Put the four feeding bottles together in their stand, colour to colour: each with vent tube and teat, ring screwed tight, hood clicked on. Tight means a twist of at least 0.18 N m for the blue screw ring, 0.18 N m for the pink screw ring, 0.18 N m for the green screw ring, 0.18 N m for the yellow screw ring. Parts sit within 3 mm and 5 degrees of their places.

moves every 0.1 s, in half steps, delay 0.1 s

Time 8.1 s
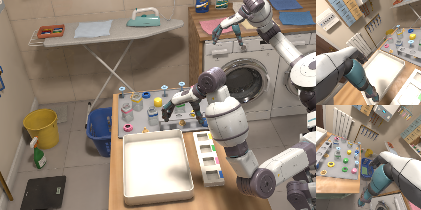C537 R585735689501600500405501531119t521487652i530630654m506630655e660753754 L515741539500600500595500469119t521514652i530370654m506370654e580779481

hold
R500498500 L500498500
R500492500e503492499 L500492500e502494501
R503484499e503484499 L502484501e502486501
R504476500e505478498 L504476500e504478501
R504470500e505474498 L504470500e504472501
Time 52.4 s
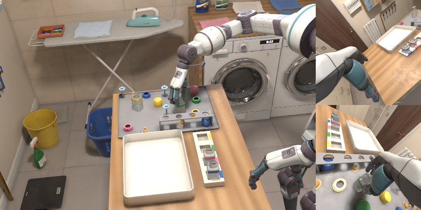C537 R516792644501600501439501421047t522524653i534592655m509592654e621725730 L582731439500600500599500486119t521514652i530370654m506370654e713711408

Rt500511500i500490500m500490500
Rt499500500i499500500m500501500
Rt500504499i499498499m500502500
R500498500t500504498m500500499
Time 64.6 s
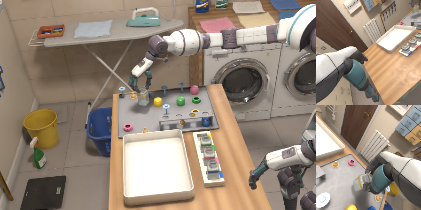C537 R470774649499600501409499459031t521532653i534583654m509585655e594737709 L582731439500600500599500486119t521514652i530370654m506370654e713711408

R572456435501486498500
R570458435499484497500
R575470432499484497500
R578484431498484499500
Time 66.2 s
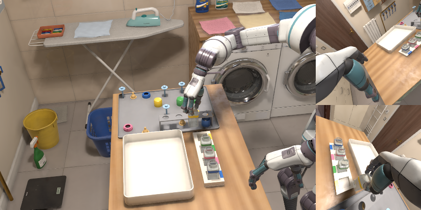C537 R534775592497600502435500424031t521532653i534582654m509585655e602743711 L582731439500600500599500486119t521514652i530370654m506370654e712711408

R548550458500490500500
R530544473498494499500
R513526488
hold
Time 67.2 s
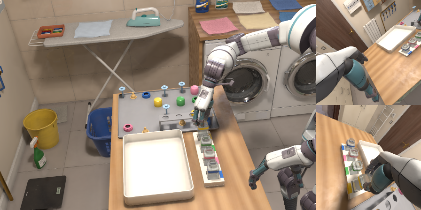C537 R541785585497600502439499421031t521532653i534582654m509585655e604750708 L582731439500600500599500486119t521514652i530370654m506370654e713711408

R500526500
R500526500
R500524500
R500514500
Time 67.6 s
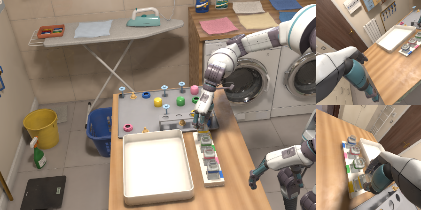C537 R542790585496600502439499421031t521532653i534582654m509585655e606751708 L582731439500600500599500486119t521514652i530370654m506370654e713711408

hold
R500502500
hold
Rt502512498i499494499m500493498
Rt501504499i500498499m500497499
Rt500499500i500501500m500501500
hold
Rt500499500i500501500m500502500
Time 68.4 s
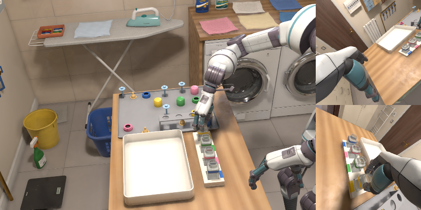C537 R542791585495600502439499421033t521531653i534584654m509585655e606752708 L582731439500600500599500486119t521514652i530370654m506370654e713711408

Rt500499500i500501500
Rt500497500i500503500m500503500
Rt500495500i500507500m500504500
Ri499505500
Rt500498500
R500496500
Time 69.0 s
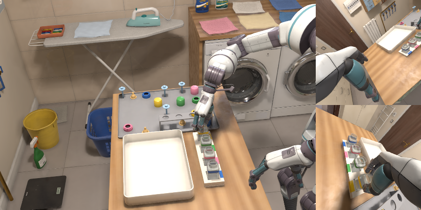C537 R542791585496600502439499421044t521526653i534590655m509590655e606752708 L582731439500600500599500486119t521514652i530370654m506370654e713711408

R499478504t500498500i500502500m500502499
R492456510500502500500t500499500
R473450532500504500500t500497500i500503500m500503500
R453462557499506497500
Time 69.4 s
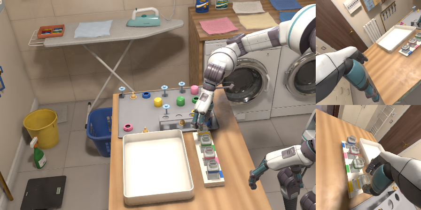C537 R540785587495600502438499421047t521525653i534592655m509592654e605748710 L582730439500600500599500486119t521514652i530370654m506370654e713711408

R439482575499506497500i500501500
R434500582499506497500
R432510581499506497500
R432510581499508497500
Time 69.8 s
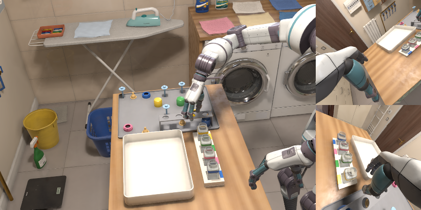C537 R528782602497600502435499424050t521523653i534593655m509594655e607736718 L582731439500600500599500486119t521514652i530370654m506370654e713711408

R432510581501508498500
R432510581501508498500
R433510579499506497500
R434510582499508497500
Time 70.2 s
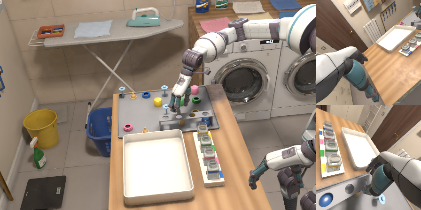C537 R513785619499600501431500428050t521523653i534593655m509594655e608730722 L582731439500600500599500486119t521514652i530370654m506370654e713711408

R434510582501508498500
R436512576500506500500
R450518558500506500500
R469528535
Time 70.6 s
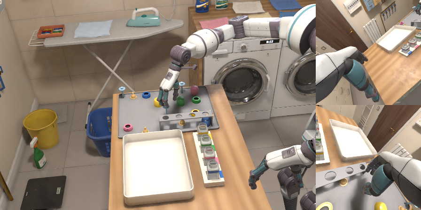C537 R500787636501600500428501431050t521523653i534593655m509594655e608729722 L582731439500600500599500486119t521514652i530370654m506370654e713711408

R487522517
hold
hold
hold
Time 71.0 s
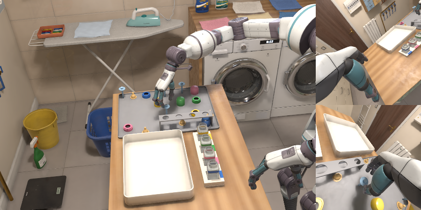C537 R497790639501600500427501432050t521523653i534593655m509594655e608730721 L582730439500600500599500486119t521514652i530370654m506370654e713711408

R500516500
R500532500
R500538500
R500530500
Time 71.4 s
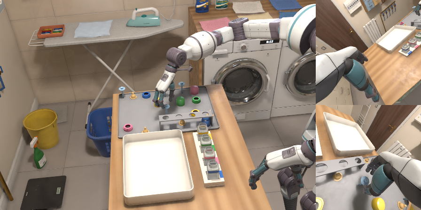C537 R498795639501600501427501432050t521523653i534593655m509594655e608733721 L582731439500600500599500486119t521514652i530370654m506370654e713711408

R502520501
R502512501
hold
hold
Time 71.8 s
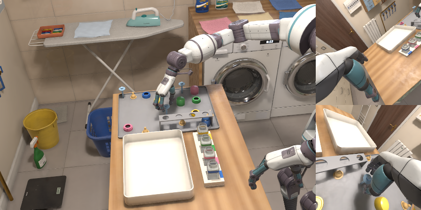C537 R498798639501600501427501432050t521523653i534593655m509594655e609734720 L582731439500600500599500486119t521514652i530370654m506370654e713711408

Rt500502500i500498500m500498500
Rt500505500i500495500m500494500
Rt500509500i500492500m500491500
Rt500510500i500490500m500490500
Rt500510500i500489500
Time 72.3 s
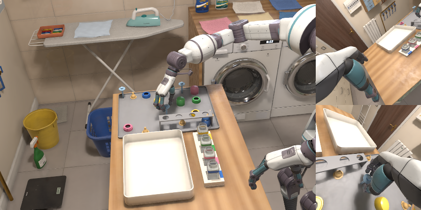C537 R498798639501600501427501432034t521530653i534586655m509585655e608734720 L582731439500600500599500486119t521514652i530370654m506370654e713711408

Rt500501501i500495500m500494500
Rt501501499i500500499m500499499
hold
R500498500t501504499
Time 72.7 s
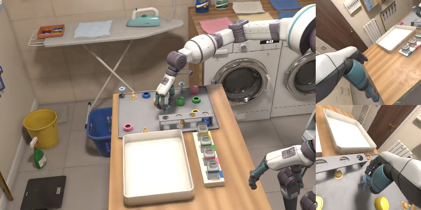C537 R498798639501600501427501432033t521530653i534584654m509583655e608734720 L582731439500600500599500486119t521514652i530370654m506370654e713711408

R500482500t500506499i500497500m500497499
R500464500
R500458500
R501462498
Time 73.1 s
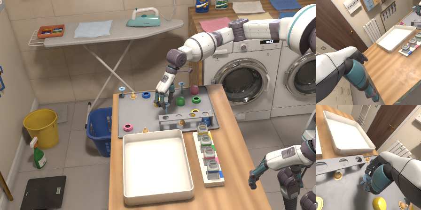C537 R498793639501600501427501432032t521531653i534583655m509583654e608731721 L582730439500600500599500486119t521514652i530370654m506370654e713711408

R500478500
R500492500
hold
hold
R506476483
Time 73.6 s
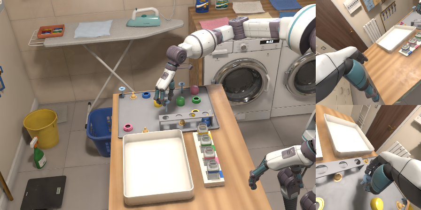C537 R498790639501600501427501432031t521531653i534583655m509583654e608730722 L582731439500600500599500486119t521514652i530370654m506370654e713711408

R514452463
R523432440500498500500
R531432424501496498500
R536444411501494498500
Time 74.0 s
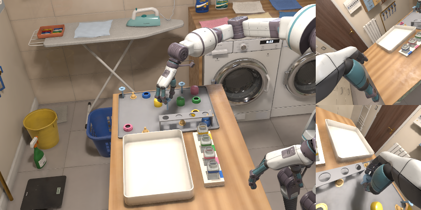C537 R501779630501600501427501431031t521531653i534583655m509583654e605729720 L582730439500600500599500486119t521514652i530370654m506370654e712711408

R539460404499494497500
R541476398498494499500
R542484396498494499500
R543488394499494497500
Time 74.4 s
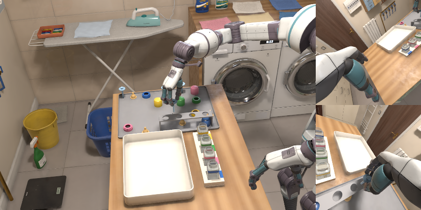C537 R510772609502600500430501428031t521531653i534583655m509583654e598737712 L582731439500600500599500486119t521514652i530370654m506370654e712711408

R541488394499496497500
R541490394498496499500
R543490394498494499500
R543490394499494497500
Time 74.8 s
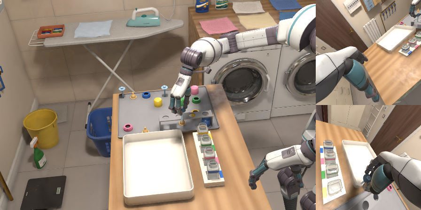C537 R518769587503600500433502426031t521531653i534583655m509583654e590746699 L582731439500600500599500486119t521514652i530370654m506370654e712711408

R543490394499494497500
R543490394498494499500
R543488394498494499500
R545490395
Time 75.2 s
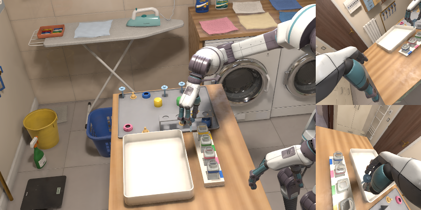C537 R527767565504600499436502423031t521531653i534583655m509583654e581754681 L582731439500600500599500486119t521514652i530370654m506370654e712711408

R543490394500496500500
R543494394500494500500
R543498394498494499500
R542504396498494499500
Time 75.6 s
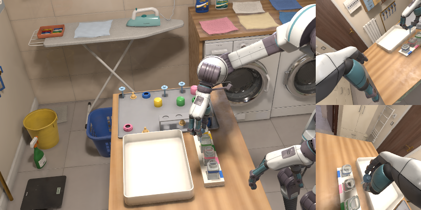C537 R537765542504600500439502421031t521531653i534583655m509583654e575759661 L582731439500600500599500486119t521514652i530370654m506370654e712711408

R541506400498496499500
R533516420498496499500
R523524447
R511520476
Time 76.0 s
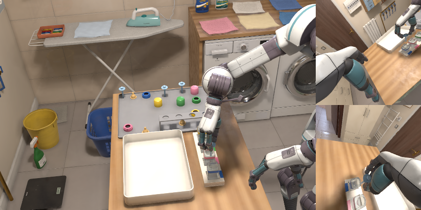C537 R544768523505600499441502419031t521531653i534583655m509583654e573763646 L582731439500600500599500486119t521514652i530370654m506370654e712711408

R505506493
hold
hold
R500502500
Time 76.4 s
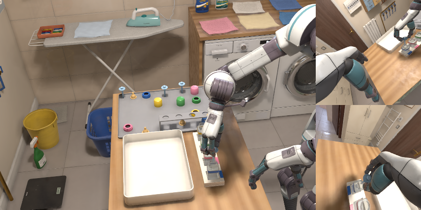C537 R545769522505600499441502419031t521531653i534583655m509583654e573764646 L582730439500600500599500486119t521514652i530370654m506370654e713711408

hold
R500502500
R500516500502500501500
R500534500
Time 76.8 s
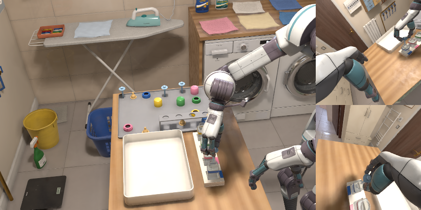C537 R545770521505600499441502419031t521531653i534583655m509583654e573764646 L582731439500600500599500486119t521514652i530370654m506370654e713711408

R500552500
R499562502
R500562500
R500552500
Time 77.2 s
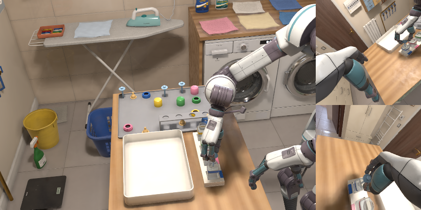C537 R545781522505600500441503419031t521531653i534583655m509583654e578769648 L582731439500600500599500486119t521514652i530370654m506370654e713711408

R500538500
R500526500
R500514500
hold
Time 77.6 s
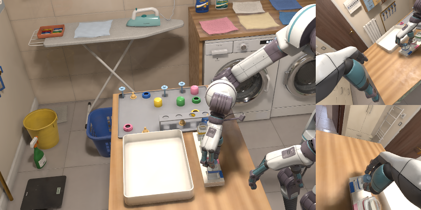C537 R545788522505600500441502419031t521531653i534583655m509582654e580771649 L582730439500600500599500486119t521514652i530370654m506370654e713711408

hold
hold
Rt500502500i499498500m500499500
Rt500501500i500499500m500499500
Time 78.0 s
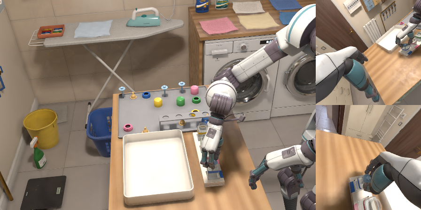C537 R545788522505600499441502419031t521531653i534583655m509582654e580771649 L582731439500600500599500486119t521514652i530370654m506370654e713711408

Rt500499500i500501500m500501500
hold
Rt500499500i500502500m500502500
Rt500499500i500502500m500502500
Rt500495500i500505500m500506500
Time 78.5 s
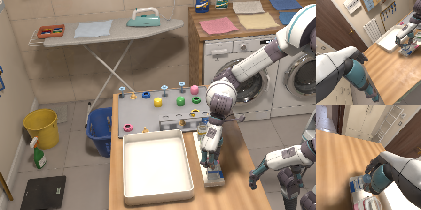C537 R545789522505600499441502419035t521529653i534585655m509584654e580771649 L582731439500600500599500486119t521514652i530370654m506370654e713711408

Rt500494500i500506500m500506500
Rt500496500
Rt500499500
Rt500501500m500501500
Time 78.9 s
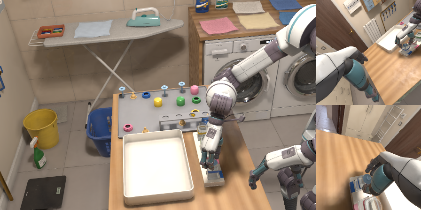C537 R545789522505600499441502419046t521524653i534591655m509590654e580771649 L582731439500600500599500486119t521514652i530370654m506370654e713711408

Ri499500500
R499486502t500498500i499502500m500503500
R499462504t500498500
R493446525
R485448556502504501500
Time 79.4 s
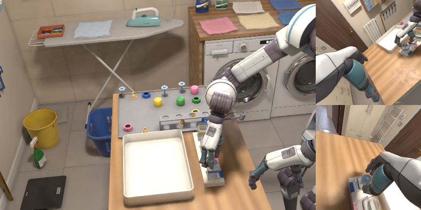C537 R545783522505600499441502419049t521523653i533593655m509593655e578768650 L582730439500600500599500486119t521514652i530370654m506370654e713711408

R475462587502506501500
R469482604500506500500
R467500609500506500500
R469506610501508498500
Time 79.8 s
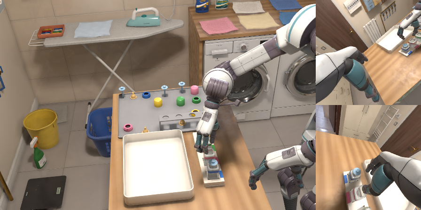C537 R539777541504600499438502421049t521523653i533593655m509593655e581763668 L582731439500600500599500486119t521514652i530370654m506370654e713711408

R467506607502508501500e530464599
R467506607502506501500
R467506607500506500500
R467506609500508500500
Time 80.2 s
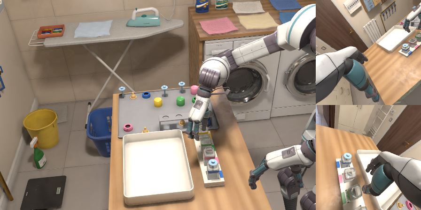C537 R532778564503600500434502425049t521523653i533593655m509593655e588755688 L582730439499600500599501486119t521514652i530370654m506370654e713711408

R467506609502508501500
R467506609502508501500
R467508607500508500500
R467508607500508500500
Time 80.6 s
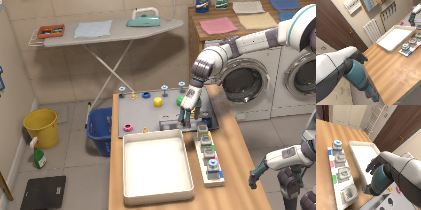C537 R526780587503600500430502429049t521523653i533593655m509593655e597744706 L582731439499600500599501486119t521514652i530370654m506370654e713711408

R469508608502506501500
R469508610502506501500
R467508607502508501500
R467508607500508500500
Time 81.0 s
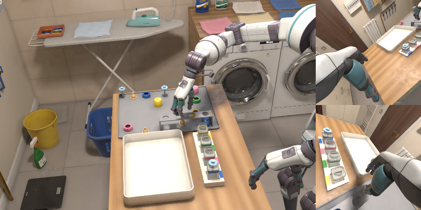C537 R519781610502600500427502432050t521523653i533593655m509593655e606729720 L582731439499600500599501486119t521514652i530370654m506370654e713711408

R467508607500508500500
R467508609501508503500
R467508609501508503500
R467506607502508501500
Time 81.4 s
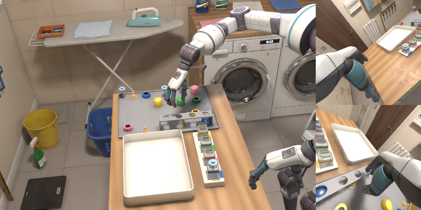C537 R512783633501600500423501436050t521523653i533593655m509593655e612710730 L582731439499600500599501486119t521514652i530370654m506370654e713711408

R467506607502508501500
R467508607500506500500
R467508607500506500500
R467508607501508503500
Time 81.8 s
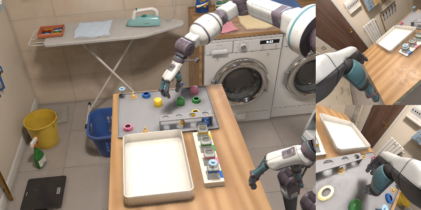C537 R505785656501600500420501440050t521523653i533593655m509593655e613689732 L582731439499600500599500486119t521514652i530370654m506370654e713711408

R467508609501508503500
R469508610500508500500
R472516594500506500500
R481526568502504501500
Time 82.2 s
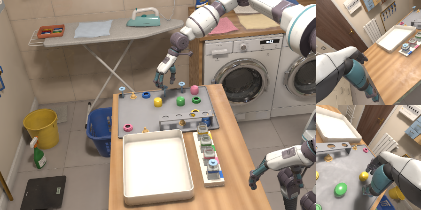C537 R498786678501600500416501445050t521523653i533593655m509593655e613682732 L582731439500600500599500486119t521514652i530370654m506370654e713711408

R490528537
R497514514
hold
hold
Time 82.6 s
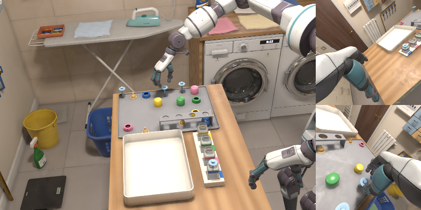C537 R496790686500600501416501446050t521523653i533593655m509593655e613685732 L582730439500600500599500486119t521514652i530370654m506370654e713711408

R502500501500502500500
hold
hold
R499518502
